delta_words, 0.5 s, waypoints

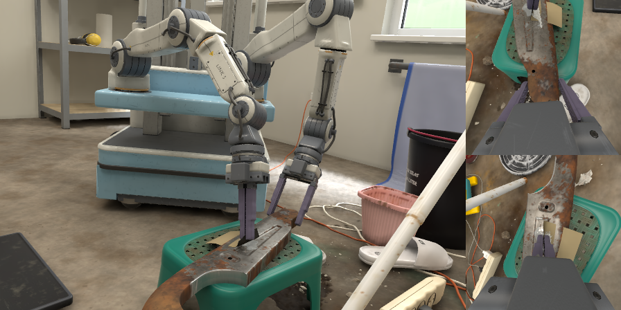R 56 324 684, 7 90 -42, -85 28 46, 2. L 155 349 850, -32 82 -48, -83 -1 55, 63. Camera 512, 2 24 97, 100 -9 0

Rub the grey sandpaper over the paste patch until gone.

R right 16 down 1 away 12 tipaway 0 open 2 L down 1 tipaway 0 close 3
